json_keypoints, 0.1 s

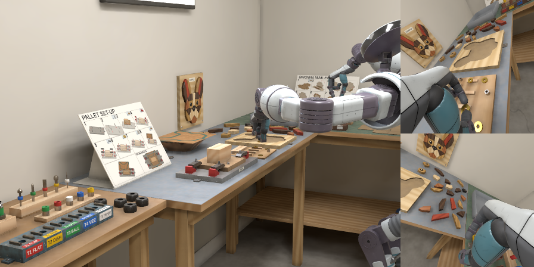R 569 -333 224, -1 0 -100, 100 -1 -1, 14, tips 22 34 153, 23 82 155, 8 55 93. L 585 363 68, 4 -2 -100, -81 58 -4, 5, tips 24 -39 133, 27 -76 136, 9 -54 83. Base. Camera -806 2355 555, 65 -74 -18, -75 -66 -1
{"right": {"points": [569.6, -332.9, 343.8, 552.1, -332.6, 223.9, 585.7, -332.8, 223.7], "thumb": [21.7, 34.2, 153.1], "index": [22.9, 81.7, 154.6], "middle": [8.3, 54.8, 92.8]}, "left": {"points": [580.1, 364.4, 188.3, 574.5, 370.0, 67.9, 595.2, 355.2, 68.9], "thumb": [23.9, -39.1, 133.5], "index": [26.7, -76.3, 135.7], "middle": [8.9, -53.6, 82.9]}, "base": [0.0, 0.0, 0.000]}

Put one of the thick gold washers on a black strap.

{"right": {"points": [569.8, -332.5, 343.8, 552.1, -332.2, 223.9, 586.1, -332.4, 223.7], "thumb": [21.9, 34.2, 153.1], "index": [22.8, 81.6, 154.5], "middle": [8.3, 55.1, 92.3]}, "left": {"points": [572.4, 411.4, 205.3, 568.2, 414.5, 85.0, 586.6, 406.9, 85.8], "thumb": [24.5, -45.0, 131.2], "index": [27.6, -70.5, 133.3], "middle": [8.9, -53.5, 80.0]}, "base": [0.0, 0.1, 0.000]}
